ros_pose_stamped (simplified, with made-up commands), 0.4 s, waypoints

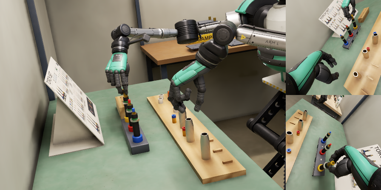R 648 -90 140, -1 0 -100, 41 91 0, 12, tips 15 33 124, 24 60 126, 7 60 126, -10 40 66, -21 39 59. L 522 287 180, 0 0 -100, -87 50 0, 23, tips 15 -27 124, 24 -66 126, 7 -65 126, -10 -40 66, -21 -39 59. Base. Camera 774 1106 519, -15 -93 -32, -97 20 -12
right_pose: {position: {x: 0.6484, y: -0.0902, z: 0.1398}, orientation: {x: -0.210, y: -0.978, z: 0.000, w: 0.003}}
right_gripper: {position: 0.0124}
right_thumb: {thumb_x: 0.0148, thumb_y: 0.0327, thumb_z: 0.1243}
right_index: {index_x: 0.0240, index_y: 0.0602, index_z: 0.1261}
right_middle: {middle_x: 0.0066, middle_y: 0.0600, middle_z: 0.1257}
right_ring: {ring_x: -0.0099, ring_y: 0.0402, ring_z: 0.0659}
right_little: {little_x: -0.0215, little_y: 0.0392, little_z: 0.0595}
left_pose: {position: {x: 0.5224, y: 0.2869, z: 0.1796}, orientation: {x: 0.501, y: -0.865, z: -0.002, w: 0.001}}
left_gripper: {position: 0.0233}
left_thumb: {thumb_x: 0.0149, thumb_y: -0.0274, thumb_z: 0.1243}
left_index: {index_x: 0.0241, index_y: -0.0659, index_z: 0.1257}
left_middle: {middle_x: 0.0066, middle_y: -0.0655, middle_z: 0.1256}
left_ring: {ring_x: -0.0101, ring_y: -0.0403, ring_z: 0.0661}
left_little: {little_x: -0.0212, little_y: -0.0389, little_z: 0.0593}
base: {forward: 0.0000, left: 0.0000, turn_left: 0.000}

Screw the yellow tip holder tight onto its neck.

right_pose: {position: {x: 0.6481, y: -0.0889, z: 0.1392}, orientation: {x: -0.071, y: -0.997, z: -0.001, w: 0.004}}
right_gripper: {position: 0.0000}
right_thumb: {thumb_x: 0.0152, thumb_y: 0.0396, thumb_z: 0.1227}
right_index: {index_x: 0.0233, index_y: 0.0536, index_z: 0.1243}
right_middle: {middle_x: 0.0066, middle_y: 0.0555, middle_z: 0.1247}
right_ring: {ring_x: -0.0099, ring_y: 0.0402, ring_z: 0.0655}
right_little: {little_x: -0.0208, little_y: 0.0392, little_z: 0.0591}
left_pose: {position: {x: 0.5220, y: 0.2872, z: 0.1792}, orientation: {x: 0.501, y: -0.865, z: -0.004, w: 0.002}}
left_gripper: {position: 0.0223}
left_middle: {middle_x: 0.0067, middle_y: -0.0654, middle_z: 0.1256}
left_ring: {ring_x: -0.0101, ring_y: -0.0404, ring_z: 0.0663}
left_little: {little_x: -0.0213, little_y: -0.0397, little_z: 0.0585}
base: {forward: 0.0000, left: 0.0004, turn_left: 0.000}
